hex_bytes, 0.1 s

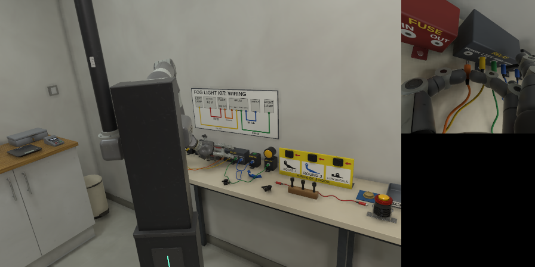R 57 691 1583, 72 62 31, 68 -53 -51, 4, tips 0 -16 158, 30 93 177, 0 12 161, -30 94 177. Base. Camera 733, -3 31 95, 99 10 0

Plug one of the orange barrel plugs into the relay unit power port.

8297FC82B800800800FFF800800800800800800800800800800800800800800800
